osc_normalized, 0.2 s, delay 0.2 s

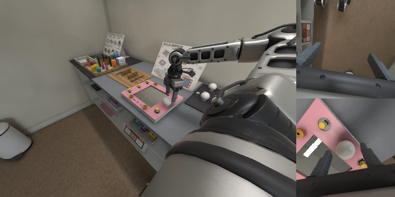R 299 -468 95, 0 0 -100, -84 54 0, 66. L 293 199 396, 0 0 -100, 0 100 0, 110. Base. Head -48 39. Camera 98 -63 433, 52 -57 -63, -74 -68 0

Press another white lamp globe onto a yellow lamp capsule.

[-0.196, -0.210, 0.000, 0.000, -0.001, -0.055, -0.21, 0.000, 0.000, 0.000, 0.000, 0.000, 0.000, -1.00, 0.000, 0.000, 0.000, 0.000, 0.000]
